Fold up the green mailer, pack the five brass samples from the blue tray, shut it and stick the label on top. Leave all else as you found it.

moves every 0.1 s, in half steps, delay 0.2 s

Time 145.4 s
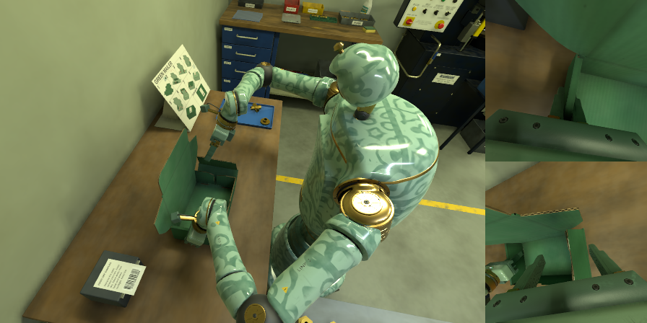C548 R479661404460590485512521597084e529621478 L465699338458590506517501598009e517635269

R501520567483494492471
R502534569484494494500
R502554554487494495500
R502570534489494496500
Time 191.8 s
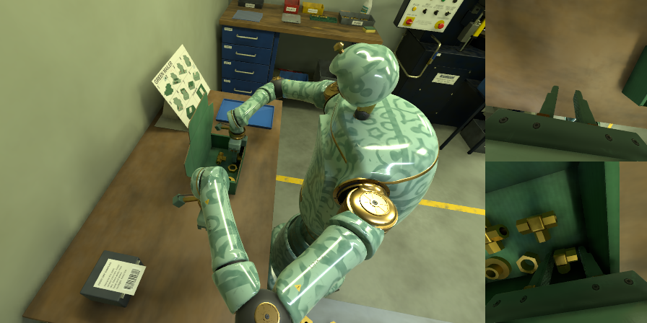C548 R504701437500600499518501598048e549644494 L488670334500600500520500598030e515619267

R498396505 L481456556513558510500e477506532
R495380513500494500496 L475448568513556510500
R486384539496466506500 L472444576513556510500
R477394567490436513500 L472442576513558510500
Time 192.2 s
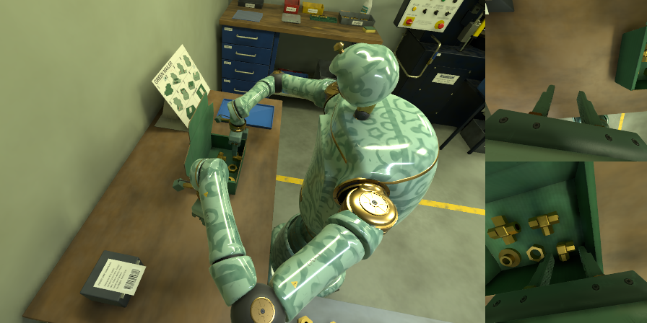C548 R504687438500600499518501598048e548636496 L485664342496600507548495588044e513619271

R468406588487420516500e553486538 L473444577513558510500
R463412595488418518500e545496528 L465448576515556509500
R454414590488418518500 L456460574515556509500
R443416579488418518500 L445472570514556511500
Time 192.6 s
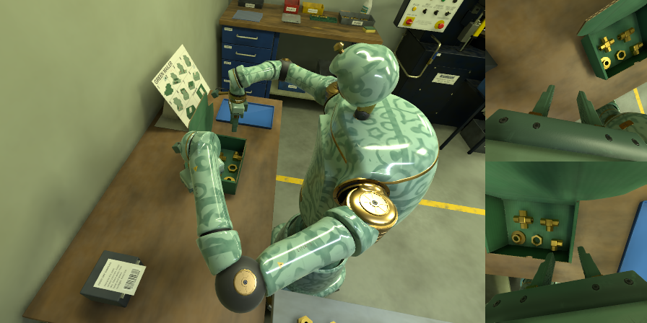C548 R499664450493599491477507597044e555627503 L479652359496598518581493559044e505618283

R431434558488418518500 L443484560514556511500
R427456538488418518500 L449494548516556511500
R438480518488418518500 L460500533516556511500
R456496508490424517500 L474502520513552510500e497528538
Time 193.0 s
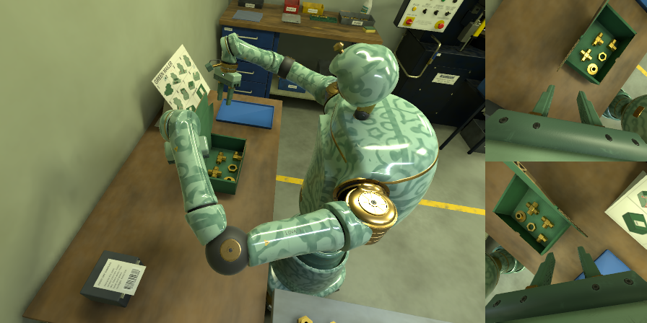C548 R487646467489596475424508565044e555625503 L468645374500596529598494518044e500621299

R477502503494454511500 L487502510508532508500
R494500501498484505500
L501498497
hold
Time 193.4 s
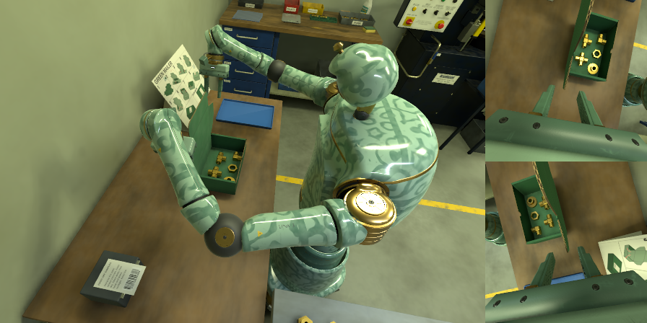C548 R477644470494593463402502519044e545626496 L461645379507593537598500482044e498625308

hold
hold
R501524482 L504524514
R500546465 L506550528
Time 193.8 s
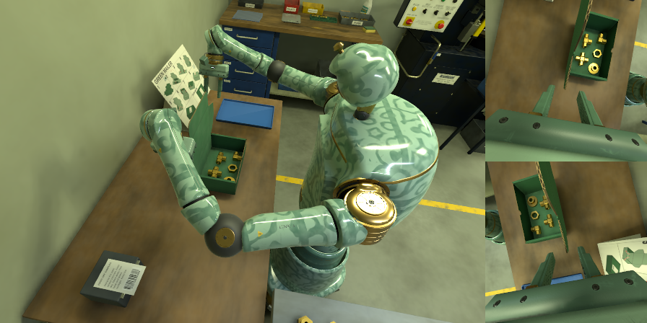C548 R477644470494593463402501518044e545626496 L461645379506593537598501482044e499626308

R498554466 L506556528
R498550475 L505548522
R499536483 L506534513
R500520491 L503520507
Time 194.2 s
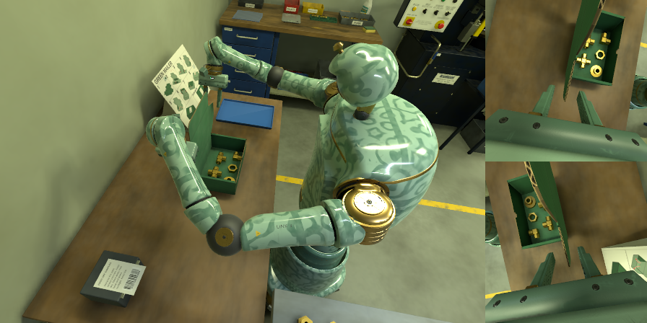C548 R476654464494593463402501518044e545632495 L462655384506593537598500482044e499631310

R502508495 L502508504
R501502497
hold
R502498499500500500460 L502500499500500500460
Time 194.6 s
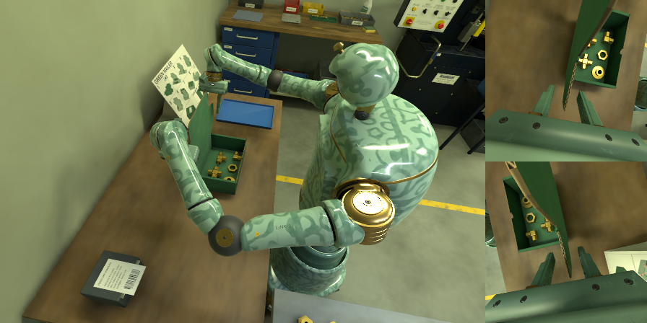C548 R476658462494593463402501518044e545636494 L462659386506593537598501482044e500635312

R502498499500500500460 L502500499500500500460
R502500499500500500474 L502498499500500500465
hold
L500498500
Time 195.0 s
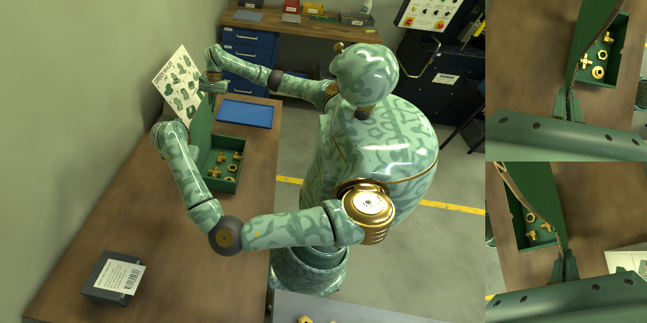C548 R476658462494593463402501518002e545636494 L462659386506593537598500482002e500635311

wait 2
R508500499500516500500 L506498499501482502500
R515500495500538500500 L514498498501462502500
R523500492500558500500e540514526 L524498500500442500500
R527500486500574500500e545510528 L529498502500424500500
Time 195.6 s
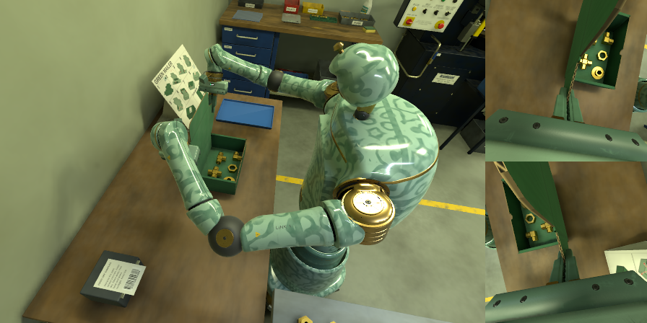C548 R477658462492593464403500523002e547637495 L463659386505593537599500487002e500635310

R529498481500582500500e542500527 L531498506500416500500e501490482
R527498477499584498500e529490522 L531498511499414498500e496476500
R522498475499588498500e512482512 L529498516498410496500e489460520
R517498473500590500500e494478502 L528498519497408497500e486450539
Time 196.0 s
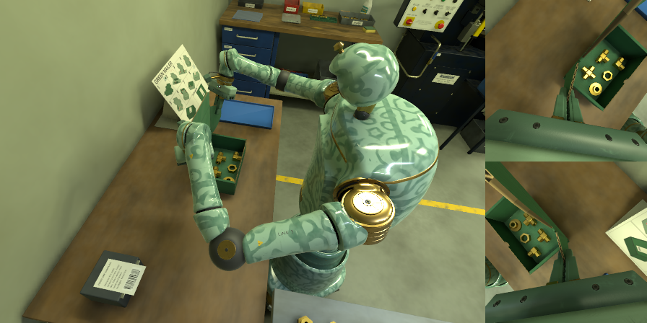C548 R482658460474593473428500569002e556639501 L468659386484592535592501538002e501635304

R512498473500590500500 L522498521497408497500
R508498473500588500500 L517498523497410497500
R500498476500582500500 L510498522497416497500
R496498480501572502500 L505500517497426499500
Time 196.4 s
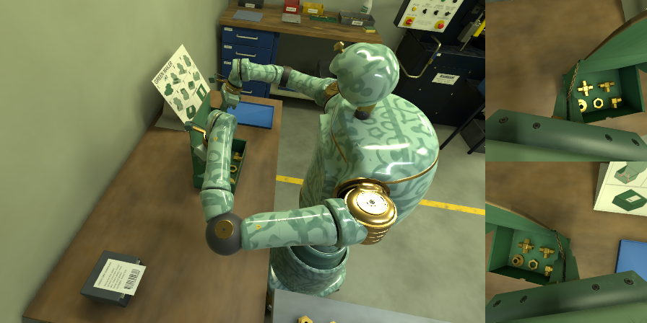C548 R485658454463593495488501599002e556634502 L474659391466592518547500588002e498625311

R497498488501544502500 L501500508497454499500
R500498500501510502500 L498500496499490498500
R504498514501466502500 L497500482499534498500e497532464
R504498524501430502500 L494500470499570498500e499558433
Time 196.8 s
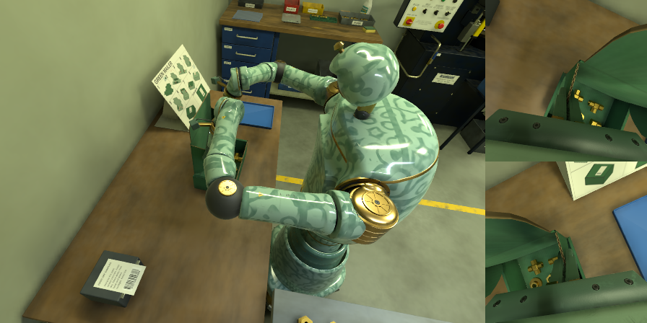C548 R485658449466593513536500593002e547627497 L476659396462593499499500600002e498614324

R502498530500410500500e553544527 L488498466499590498500e505568421
R498498531500410500534e542536517 L484498468499588498534e510562432
R498500520501444502500 L489498479500554500500
R501500508501482502500 L497500493500518500500
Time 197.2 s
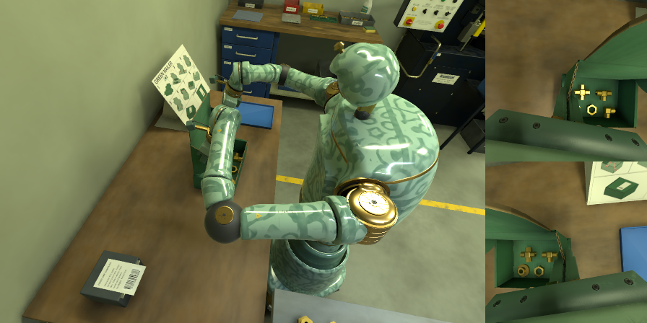C548 R485658453464593496491501600002e555633501 L474659391466593516544500590002e498624312

L502500499
R501498502
hold
hold
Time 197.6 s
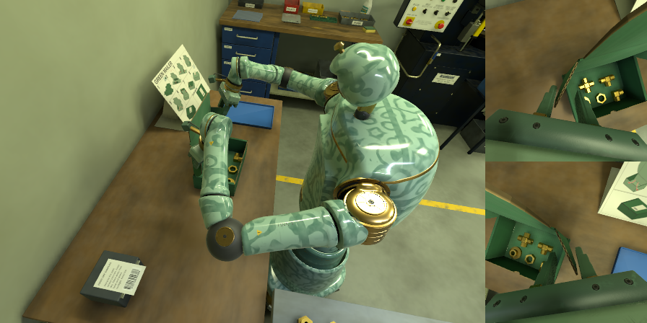C548 R485658456465593487466500594036e558636503 L473659389471593524565500576036e499629307

hold
R514462507 L505488496
R526422510499504498500 L509474492
R527394501499522494500 L514460487
R519382488502540488464 L515454485499496498500
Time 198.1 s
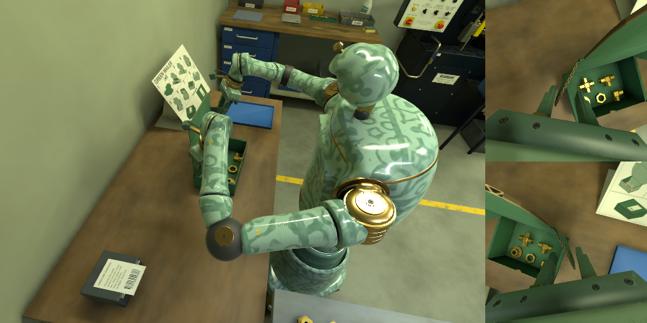C548 R487653457465593487467501594036e558634503 L473658388471593524565500576036e499628307

R497378464503548486500 L513452484503472486500
R477386447503550486500 L510454483506446473500
R446418432502546488500 L497458477508434468500
R422454425500538491500e419438404 L485462471510432467534
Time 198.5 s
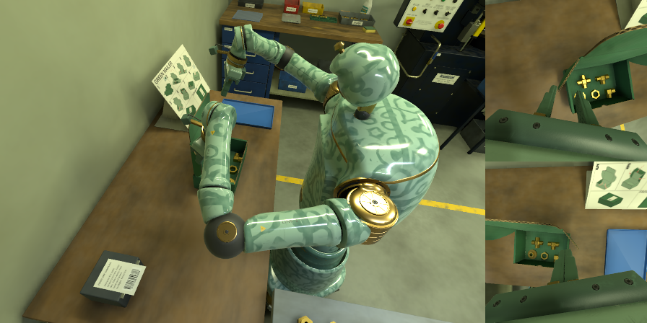C548 R488628452471596497495501600000e551613501 L476648385474594521553495585036e499620305

R415488441500522496500 L474472470509434466500
R428506464 L466478471509434466500e504474494
R458510488 L468484477508434468500e504482494
L473486479508432468500e504482494
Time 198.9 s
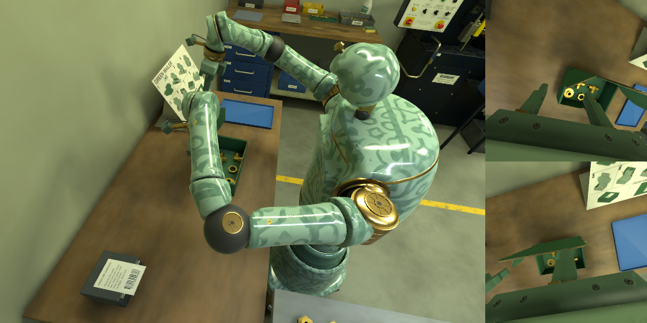C548 R473619439478597504519500598000e535597482 L472641379489598519501481598070e499608303

L482488484508432468500
L488494488509438470500
L493496494505462482500
L499498498
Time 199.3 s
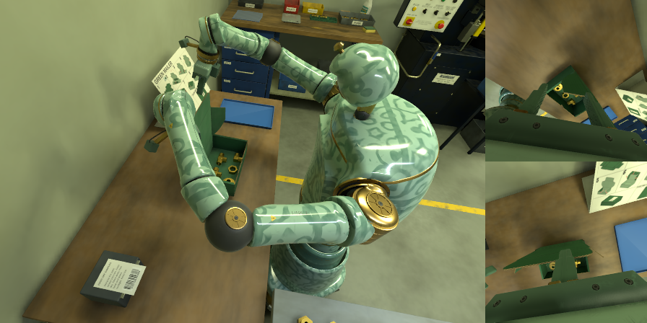C548 R469620438477597504518501598000e532599478 L467638375503597523448482584070e500604302

hold
hold
R511512495500504500500
R522524490500506500500
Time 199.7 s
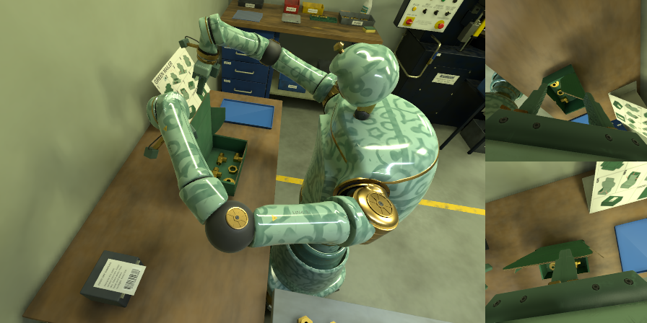C548 R469620438476597504518501598000e532599478 L466638374505597525438483577070e501603301

R525524491500504500500 L502498499500500500500
R524518494
R528514494
R536516493 L500500500
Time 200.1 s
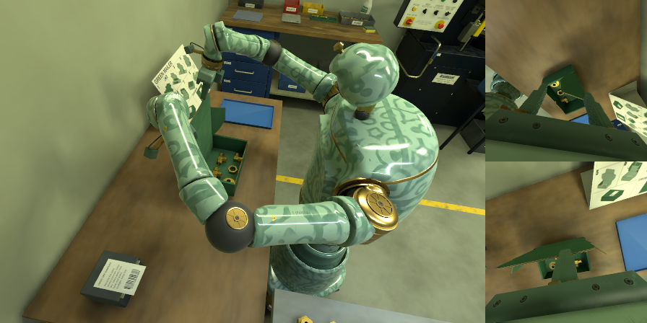C548 R473625436476597505521500598000e533600481 L466638374505597525439483577070e501603301

R542520491
R546526491
R548538490
R550552489e511526521
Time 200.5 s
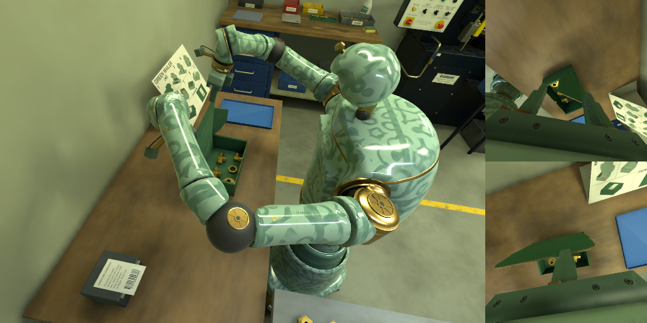C548 R481626435475597505521501598000e536600485 L466638374505597525439483577070e501603301

R548564490e510538522
R544564490
R532556493
R518550497
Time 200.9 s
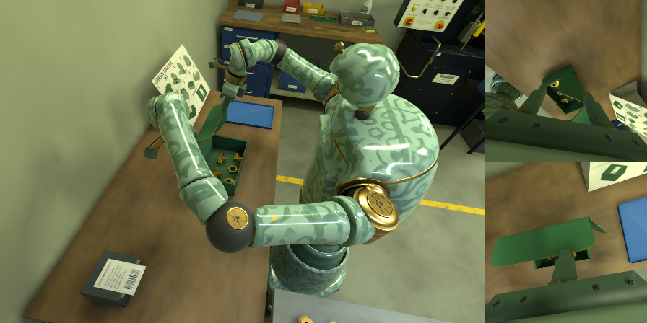C548 R492635432476597505521500598000e539603489 L466638374505597525439483577070e501603301

R502546499
R490544502
R482540503
R474534505
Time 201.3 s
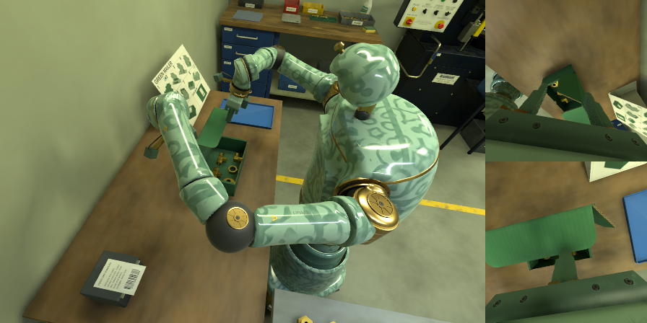C548 R495646432477597505521500598000e540609491 L466638374505597525439483577070e501603301

R464526507
R456520510
R455520511e487530486
R458520509
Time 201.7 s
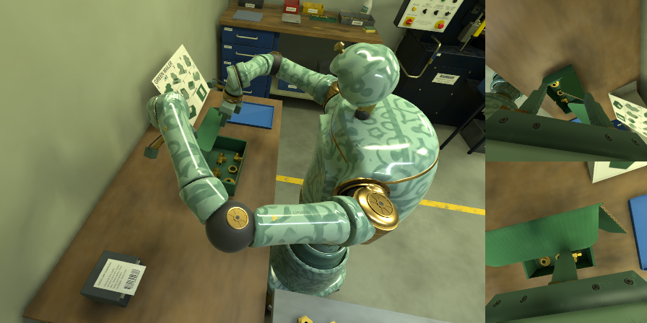C548 R488652433477597505521500598000e539615491 L466638374505597525439483577070e501603301

R460518509
R464516507
R478510505
hold
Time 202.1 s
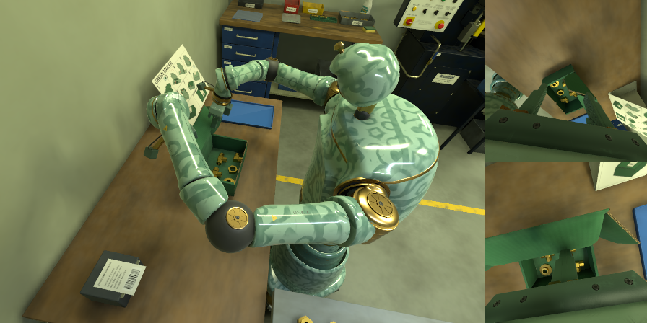C548 R479656435477597505521500598000e536620488 L466638374505597525439483577070e501603301

hold
R500500500
R504498500
R534490498
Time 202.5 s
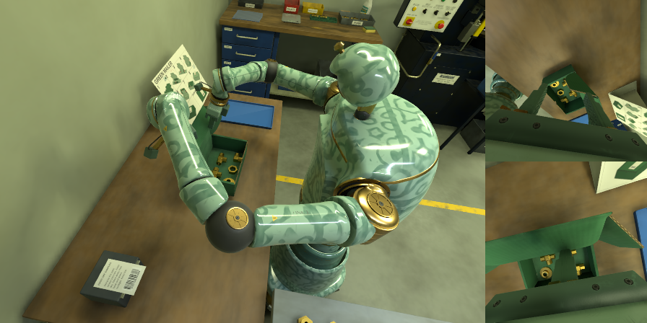C548 R478657435477597505521500598000e536622487 L466638374505597525439483577070e501603301

R565480500
R582470519
R580464544497504497500
R561462570487526490500
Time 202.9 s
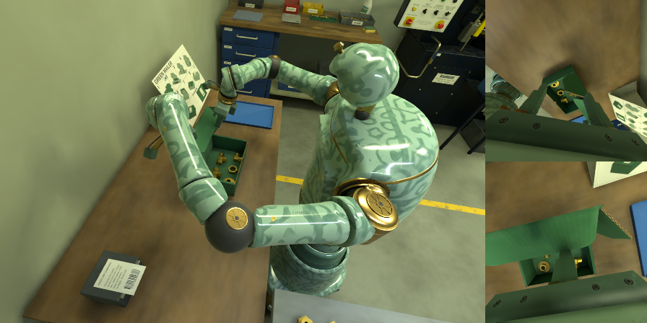C548 R487654436476597505521500598000e538619490 L466638374505597525439483577070e501603301

R537460586475550483500e570480550 L499500503
R515460594469562479500 L493506514
R494464592468564477540 L485514526500502500500
R458474573469564479540 L480528530
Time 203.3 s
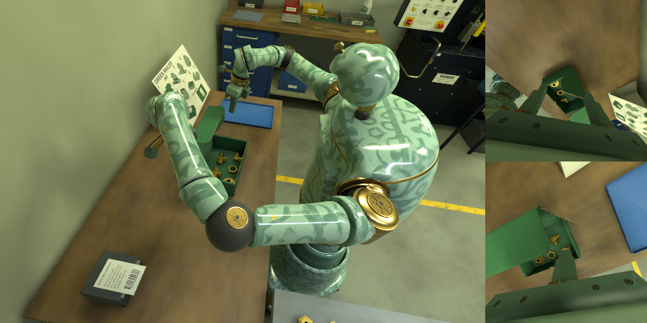C548 R498646451484599497545510589000e553613502 L466638375505597525439483577070e501603301

R424488546470560480540 L481542528500502500500
R416516521478546485530 L487552516500502500500
R429544507485530491500 L497554508501502502500
R461562500494516496500 L502548504501502502500
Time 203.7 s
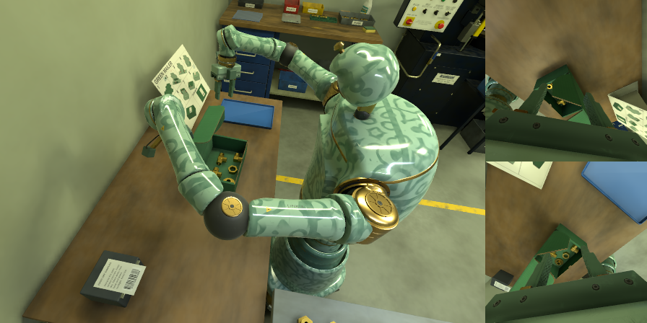C548 R487641465494597478581517556069e555610504 L462646381506597525440484578070e499606308

R487566495 L503538503500502500500
R498542494 L503522501
R501514497
L502500499
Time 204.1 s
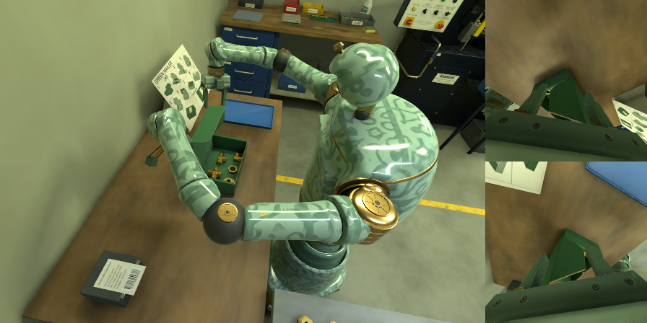C548 R479654465496597474587516547070e549616500 L461655382506597525441484579070e498612309

hold
R500500496 L502500506
R494500476 L506500528
R491502454 L512502552
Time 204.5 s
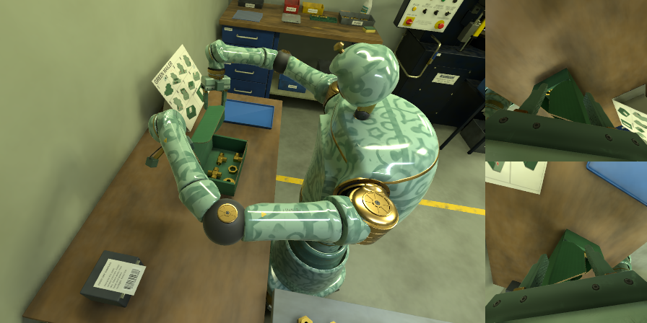C548 R479655465495597474587517547070e550617500 L462656382506597525441484579070e498613309

R496502450 L518502556
R503502453499500503500 L523502547
R512504453 L531504537
R522506451 L540506533
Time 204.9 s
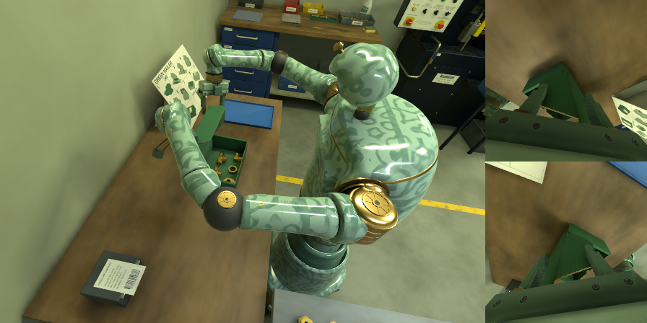C548 R478655456495597475587517547070e546617498 L464657392506597524441484579070e498613316

R530510459 L543510525
R536514467 L546514515
R539518474 L544518507
R537522484 L540522498
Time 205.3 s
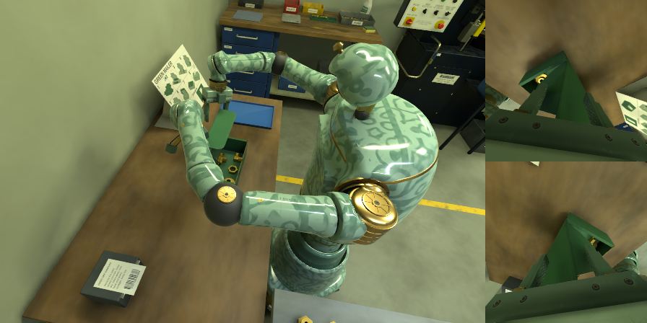C548 R483658447494597475586518547070e546618498 L472659398506597524441484579070e498613319

R532524488 L535524496502500499500
R529524492e518520512 L531524495
R525522493 L526524495e500522489
R523522497 L523524497
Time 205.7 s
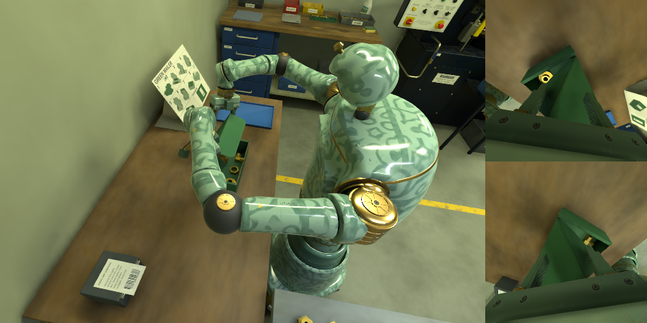C548 R490663444494597475586518547070e550620500 L480664398506597525441483579070e498615316

R520522496 L518522497
R517522495 L518524497
R515522495 L515524495499500498497
R512520497499500498500 L514522496499500498496
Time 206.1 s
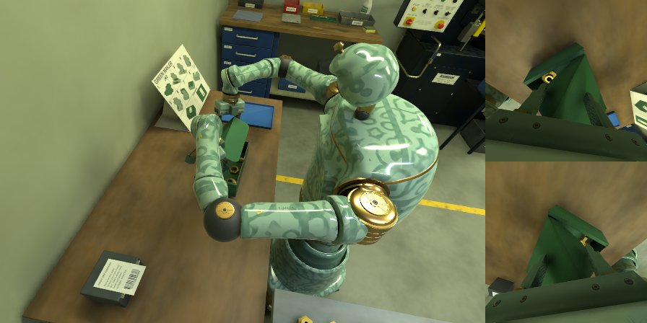C548 R494668443494597475586518547070e553623502 L484669397505597526441482579071e498619313

R508512499 L510516498497500499490
R504504498 L504508498497502499509
L502502499497500499490
hold
